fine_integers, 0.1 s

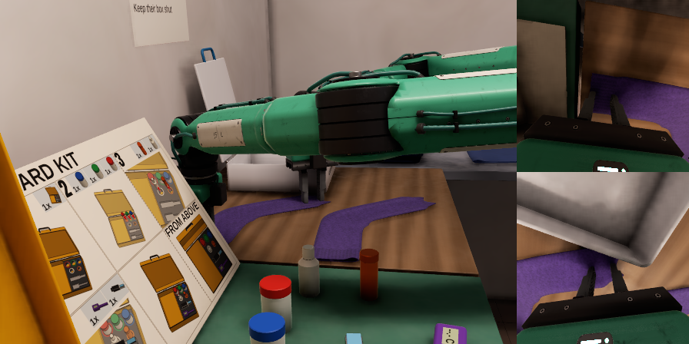R 632 -127 834, 0 1 -100, -82 -58 -1, 28. L 776 160 834, 0 0 -100, 4 -100 0, 29. Base. Camera 376 978 1223, 32 -91 -28, -95 -31 -6
63205,-12652,83414,-27808,14356,16,2846,77626,15994,83445,31368,598,19,2854,0,0,0

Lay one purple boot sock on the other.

63530,-12469,82937,-27829,14366,46,1847,77613,15726,82959,31337,600,-132,1857,3,-12,3
